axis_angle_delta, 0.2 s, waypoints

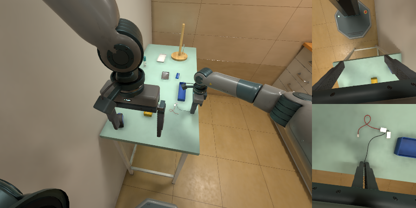R 691 -111 862, 0 0 -100, 100 0 0, 5. L 344 115 1139, 0 0 -100, 0 100 0, 128. Camera 134 15 1497, 66 13 -74, 19 -98 0

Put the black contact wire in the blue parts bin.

right position: 0.0 0.0 0.1; rotation: 0.22 -0.97 -0.10 0.2; gripper: 0.0
left position: 0.0 0.0 0.0; rotation: -0.03 -1.00 -0.05 0.1
